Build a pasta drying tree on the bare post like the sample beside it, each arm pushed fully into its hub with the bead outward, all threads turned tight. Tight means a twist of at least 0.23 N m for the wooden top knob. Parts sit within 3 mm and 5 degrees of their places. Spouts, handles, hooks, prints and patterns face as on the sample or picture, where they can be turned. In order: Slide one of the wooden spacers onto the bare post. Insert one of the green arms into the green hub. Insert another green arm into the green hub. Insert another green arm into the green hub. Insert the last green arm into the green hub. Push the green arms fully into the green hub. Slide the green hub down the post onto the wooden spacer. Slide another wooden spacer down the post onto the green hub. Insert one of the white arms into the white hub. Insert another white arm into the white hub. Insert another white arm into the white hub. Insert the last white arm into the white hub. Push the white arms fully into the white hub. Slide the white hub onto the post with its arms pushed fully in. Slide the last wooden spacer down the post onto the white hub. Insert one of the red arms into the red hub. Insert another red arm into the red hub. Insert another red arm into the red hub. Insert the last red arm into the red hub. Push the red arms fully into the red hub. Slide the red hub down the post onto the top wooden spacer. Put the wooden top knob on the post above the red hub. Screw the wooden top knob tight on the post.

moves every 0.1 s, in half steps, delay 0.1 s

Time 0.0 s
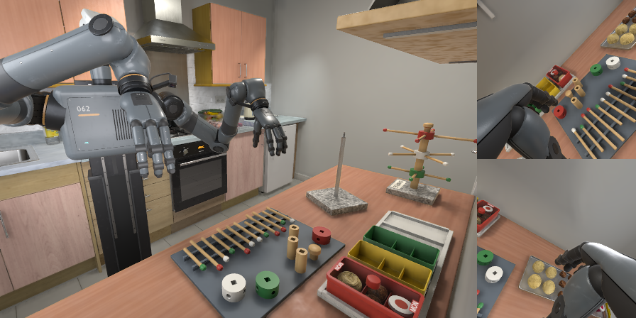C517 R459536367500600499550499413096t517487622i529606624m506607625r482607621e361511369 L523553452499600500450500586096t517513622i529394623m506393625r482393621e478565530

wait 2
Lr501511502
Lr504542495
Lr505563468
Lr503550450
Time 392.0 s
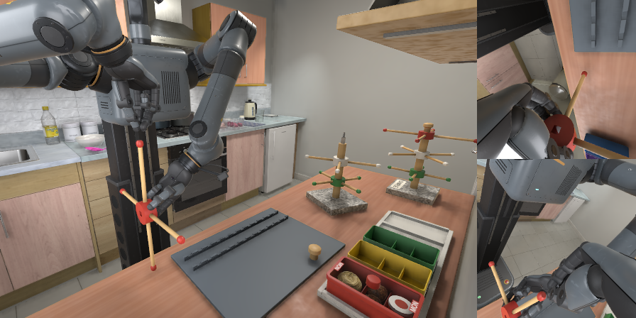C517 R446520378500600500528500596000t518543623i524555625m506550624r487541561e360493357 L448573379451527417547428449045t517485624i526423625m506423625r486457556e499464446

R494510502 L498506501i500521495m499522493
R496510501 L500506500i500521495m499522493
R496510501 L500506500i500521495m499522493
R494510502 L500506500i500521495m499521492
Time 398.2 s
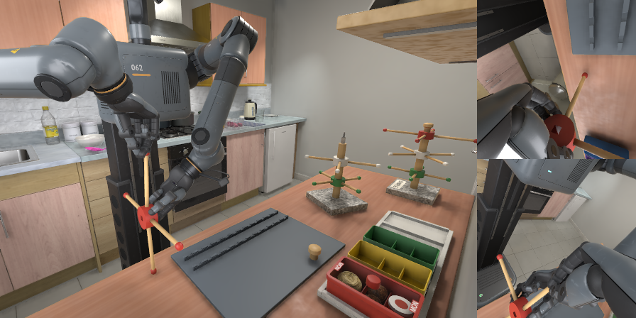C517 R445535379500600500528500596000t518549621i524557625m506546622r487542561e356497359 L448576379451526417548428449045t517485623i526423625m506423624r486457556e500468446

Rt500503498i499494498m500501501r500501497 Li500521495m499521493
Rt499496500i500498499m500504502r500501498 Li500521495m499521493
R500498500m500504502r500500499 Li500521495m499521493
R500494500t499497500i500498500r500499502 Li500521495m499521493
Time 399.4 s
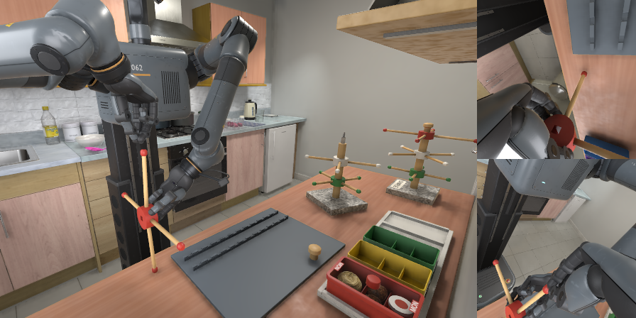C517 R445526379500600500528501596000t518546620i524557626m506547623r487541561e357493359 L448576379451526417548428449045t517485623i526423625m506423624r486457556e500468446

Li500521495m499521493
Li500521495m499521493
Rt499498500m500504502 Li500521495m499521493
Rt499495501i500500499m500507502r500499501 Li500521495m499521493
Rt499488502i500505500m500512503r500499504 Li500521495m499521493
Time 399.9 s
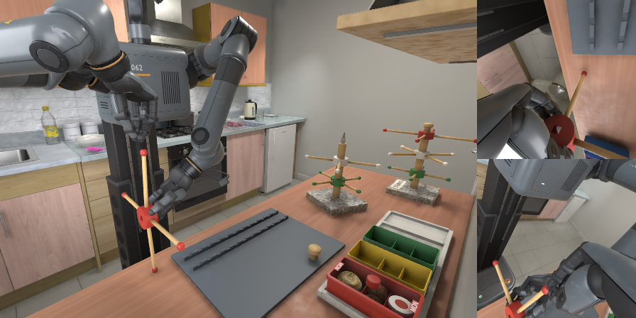C517 R445526379500600500528500596000t518545620i524556625m506548623r487541561e357493359 L448576379451526417548428449045t517485623i526423625m506423624r486457556e500468446

Rt499485502i501508500m500514502r500499505 Li500521495m499521493
Rt500488501r500500504 Li500521495m499521493
Rm500505500 Li500521495m499521493
Rt500498501m500501499r500500501 Li500521495m499521493
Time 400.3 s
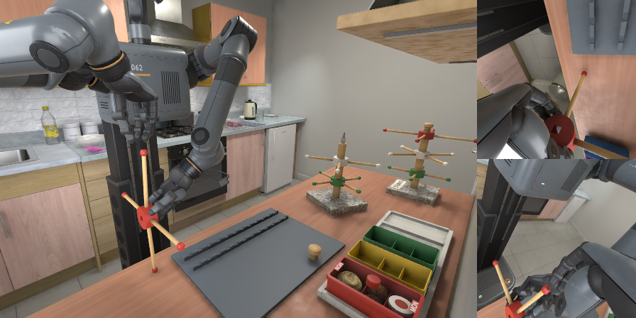C517 R445526379500600500528500596016t517530622i525563625m506563626r487540566e357493359 L448576379451526417548428449045t517485623i526423625m506423624r486457556e500468446

Rt500500501 Li500521495m499521493
Rt500501501 Li500521495m499521493
Li500521495m499521493
Rt500501500 Li500521495m499521493
Ri500499500m500499500 Li500521495m499521493
Rt500501500 Li500521495m499521493
Ri500496499m500497499 Li500521495m499521493
Rt499504500i499493499m500494499 Li500521495m499521493
Rm500495500 Li500521495m499521493
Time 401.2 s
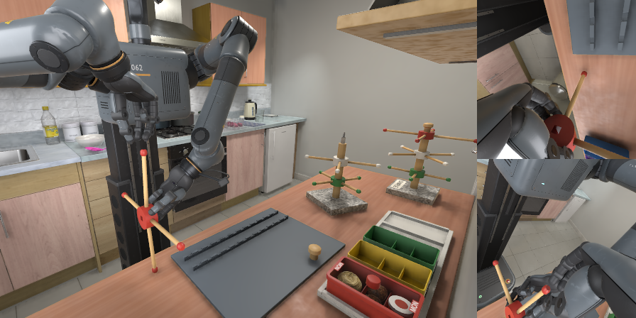C517 R445526379500600500528500596016t517530623i525562625m506563625r487540567e357493359 L448576379451526417548428449045t517485623i526423625m506423624r486457556e500468446

Rt500504500i500496500m500496500 Li500521495m499521493
Rt500504500i500496500m500495500 Li500521495m499521493
Rt500504500i500496500m500495500 Li500521495m499521493
Rt500504500i500496500m500495500 Li500521495m499521493
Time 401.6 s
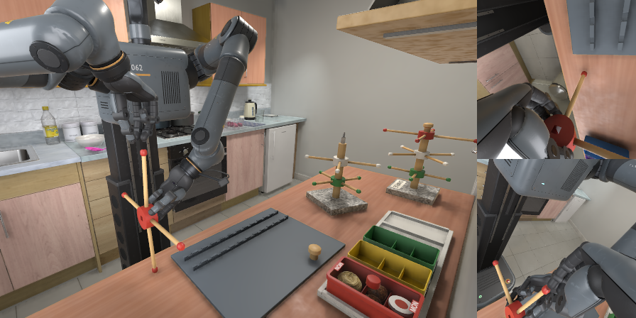C517 R445526379500600500528500596004t517535623i524555624m506555625r487540567e357493359 L448576379451526417548428449045t517485623i526423625m506423624r486457556e500468446

Rt500504500i500497500 Li500521495m499521493
Rt500504500m500498500 Li500521495m499521493
Rt500504500 Li500521495m499521493
Rt500503499i500498499m500498499 Li500521495m499521493
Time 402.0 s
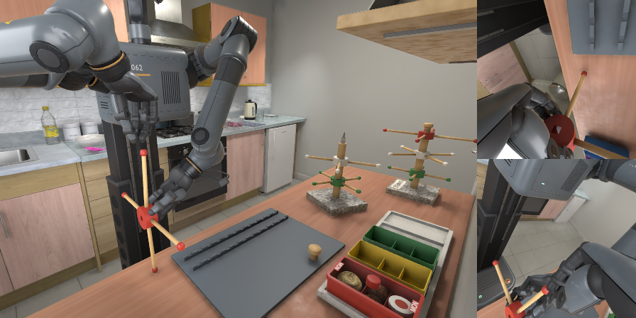C517 R445526379500600500528500596000t517539624i524552625m506551625r487540567e357493359 L448576379451526417548428449045t517485623i526423625m506423624r486457556e500468446

Rt502515494i499491497m500493496r500500498 Li500521495m499521493
Rt503522490i499488495m500489494r500500497 Li500521495m499521493
Rt502513495i499492497m500494497r500500497 Li500521495m499521493
Rt501503499i500497499m500499500r500500497 Li500521495m499521493
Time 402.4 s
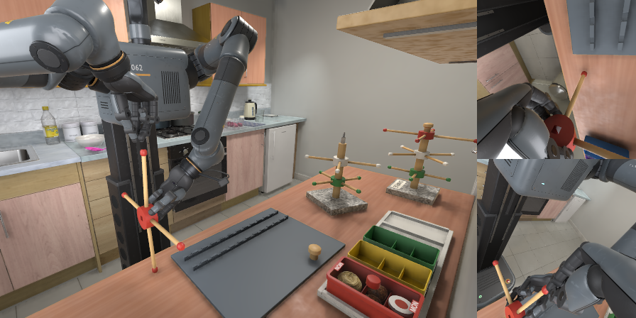C517 R445526379500600500528500596000t516543622i524551624m506548623r487540564e357493359 L448576379451526417548428449045t517485623i526423625m506423624r486457556e500468446

Rt501500500i500499500m500501501r500500497 Li500521495m499521493
R501502502r500500497 Li500521495m499521493
R502506506t500501499i500498499r500501498 Li500521495m499521493
R501510510 Li500521495m499521493
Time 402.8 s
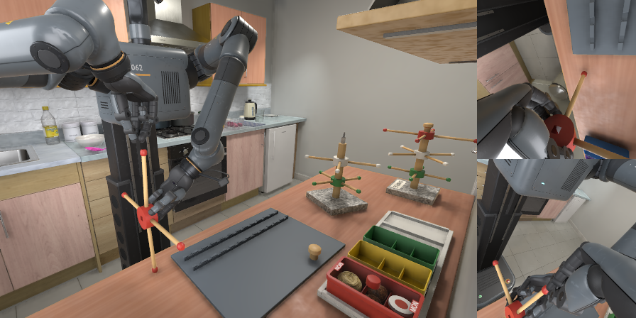C517 R445527379500600500528500596000t517540623i524552625m506549624r487540561e357494359 L448576379451526417548428449045t517485623i526423625m506423624r486457556e500468446

R501512512t500502499r500501500 Li500521495m499521493
R502514514r500500501 Li500521495m499521493
R504516513 Li500521495m499521493
R503514510 Li500521495m499521493
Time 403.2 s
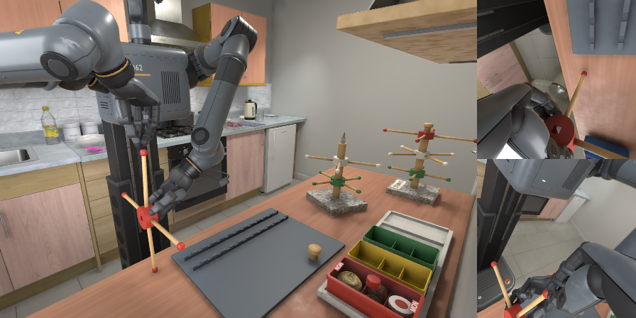C517 R445530382500600500528501596000t517540623i524551624m506549624r487541561e357495359 L448576379451526417548428449045t517485623i526423625m506423624r486457556e500468446

R501512504 Li500521495m499521493
R501510502 Li500521495m499521493
R500510500t501503500 Li500521495m499521493
R500508500 Li500521495m499521493
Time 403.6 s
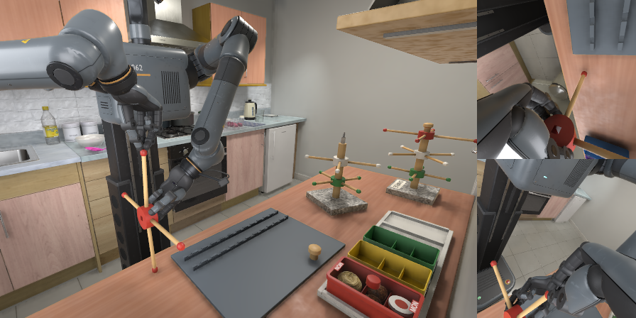C517 R445532383500600500528500596000t517540623i524551624m506549624r487541561e357496359 L448576379451526417548428449045t517485623i526423625m506423624r486457556e500468446

Ri500497500m500499500 Li500521495m499521493
Rt501506499i500496499r500500501 Li500521495m499521493
Rm500498499r500500502 Li500521495m499521493
Rt501506498i500495498 Li500521495m499521493
Rm500498499 Li500521495m499521493
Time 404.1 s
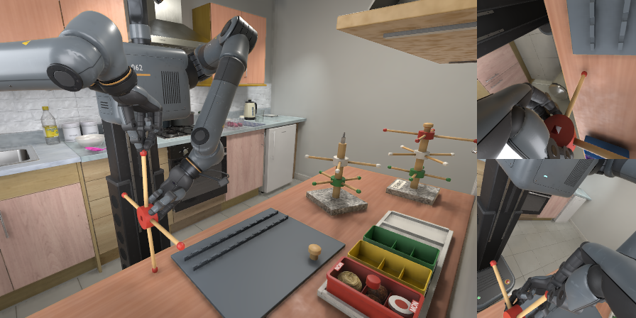C517 R445532383500600500528500596000t517541624i524552625m506549624r487541562e357496359 L448576380451526417548428449045t517485623i526423625m506423624r486457556e500468446

Li500521495m499521493
L501500504i500521495m499521493
L502500506498500499500i500521495m499521493
L502500508t504458487i500521495m499521493
L503500510498500499500i500521495m499521493
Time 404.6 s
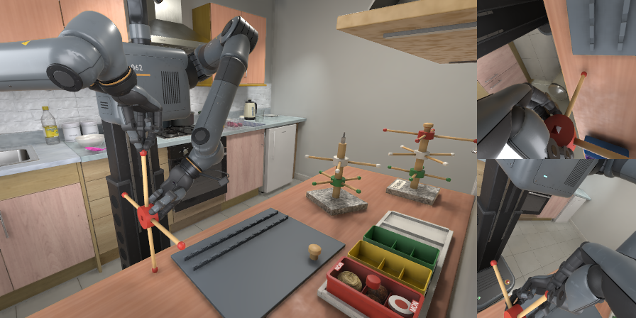C517 R445532383500600500528500596000t517541623i524552625m506549624r487541563e357496359 L448576380451526417547428450045t517485624i526423625m506423624r486457556e500468446

R500506500 L503498510i500521495m499521493
R499508498 L502498508i500521495m499521493
R499512498r500500501 L502498506498500499500i500521495m499521493
R499516496 Li500521495m499521493
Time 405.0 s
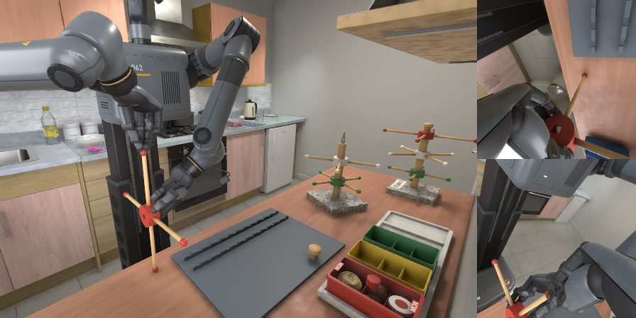C517 R445532383500600500528500596000t517541623i524552625m506548623r487541563e357496359 L449576382451525417547427450045t517485624i526423625m506423624r486457556e502468447

R499520498 L500500500i500521495m499521493
R499524496 Li500521495m499521493
R499526496 L499502498i500521495m499521493
R498530494 Li500521495m499521493
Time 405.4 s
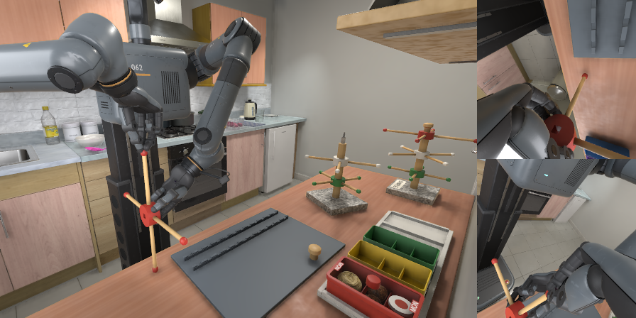C517 R445533383501600500528500596000t517541623i524553625m506547622r487541564e357496359 L448576382451524416547426451045t517485624i526423625m506423624r486457556e502468448

R500534494 L501504498i500521495m499521493
R500536492 L501506498t504459487i500521495m499521493
R500538492 Li500521495m499521493
R498538492 Li500521495m499521493
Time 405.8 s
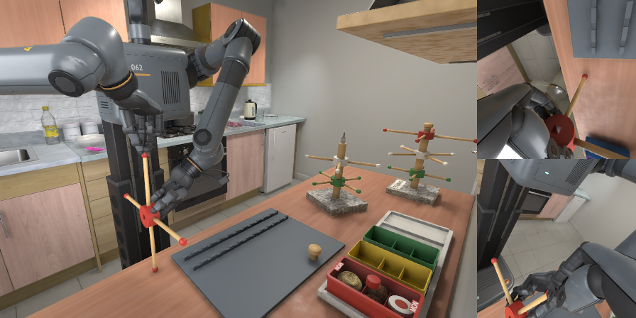C517 R446534383501600500528500596000t517541623i524553625m506546622r487541564e357497359 L448577382451525416547426451045t517485623i526423625m506423624r486457556e502469447

R498536492 Li500521495m499521493
R498536492 Li500522495m499521493
Li500522495m499522493
Li500522495m499522493
Lt503460487i500523495m499522493
Li500523495m499522493
Rt500505499i500495499 Lt502462489i500521496m498521494
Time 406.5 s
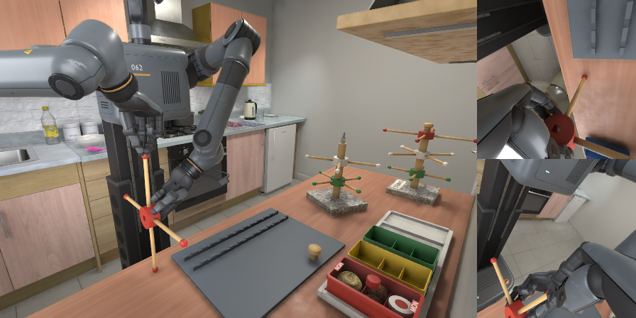C517 R446535383501600500528500596000t517541623i524553625m506546622r487541564e357497359 L448577382451525416546426451045t518484623i526422625m506422625r486457556e502469447

R496526493t500502499i500498499 Lt501470493i501517497m498517495
R496514493t500499500i500501500m500501500 Lt500476495i501515498m498515496
R498498494t500499500i500502500m500501500 Lt500480496i501513498m498513496
R501480496t500498500i500502500m500503500 Lt500482497i501512498m498512497
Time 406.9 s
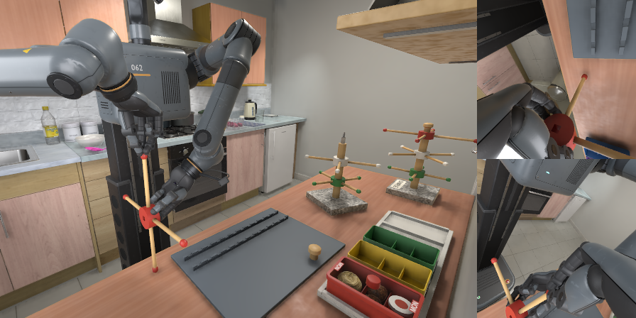C517 R445534382500600500528500596000t518540623i524554625m506547622r487541564e357496359 L448577382451525416547426451046t518484623i526421625m506422625r486457556e502469447

R500472500t500498500i500503500m500503500 L502494501t500484497i501512498m498511497
R499474504t499494500i501506499m500507500 L501488504t500484498i501510499m499510498
R499472504t499488501i501512500m500514502r500499502 L499480504496500499500t501484498i501509499m499510498
R500466500500498500500m500514502 L499478502489500497500t501485498i501509499m499509498
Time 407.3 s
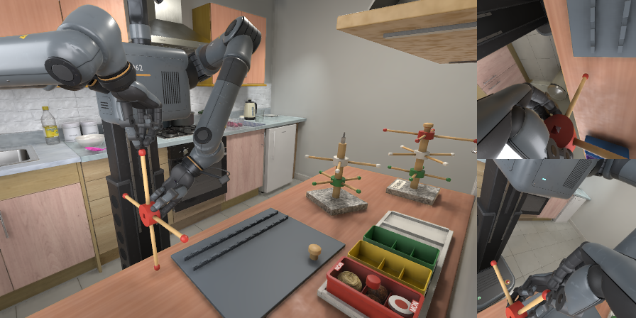C517 R445530382500600500528500596003t517536623i525558625m506552622r487541564e357495359 L449575382451524416547426451047t516486623i526423625m506422625r486457556e502467448

R498474492496486499500t500494500i501506500m500510502 L500484500479502492500i501508499m499509498
R496488487493474496500m500505501r500500501 L502490499469502488500t502485498i501508499m499508498
R488498472492466494500r500500501 L503490503465502487500i501508499m499508498
R481504457490466495500 L504484505466500485500i501508499m499508498
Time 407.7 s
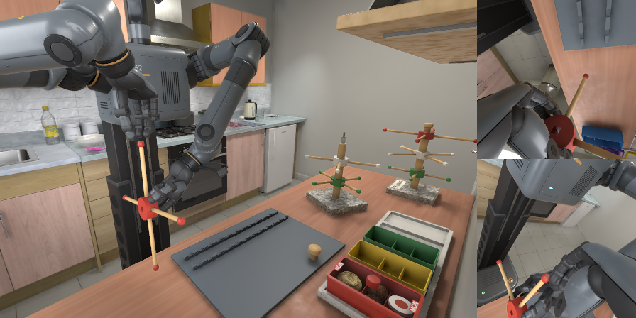C517 R444525380502600496515503599021t517528623i525567625m506565624r487540566e359494358 L448571382451513414541416465047t516486623i526423625m506423625r486457556e510470453

R472524439491472496500m500501500 L504478507468498482500i501508499m499508498
R464546427493478498500e478506511 L507470508467496480500i501508499m499508498
R464570433498492499500 L512462511469494480500i501508499m499508498
R473586450501506502500 L517452514472490477500i501508499m499508498
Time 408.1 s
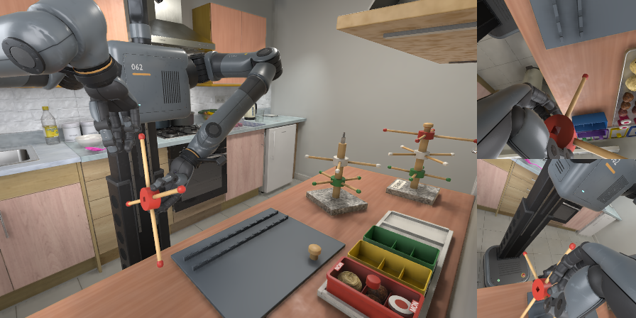C517 R438532366507599492497508600022t517528623i525567625m506566625r487540566e357494359 L450566384454499411529405487047t517486623i526423625m506423625r486457556e524484468

R480590466504520505500 L526440524480486473500i501508499m499508498
R486582479506528505500 L537428535487482470500i501507499m499508498
R491562490507532504500 L546424543496482472500i501507499m499508498
R495540497507532504500 L551424548505482474500i501508499m499508498e516430549
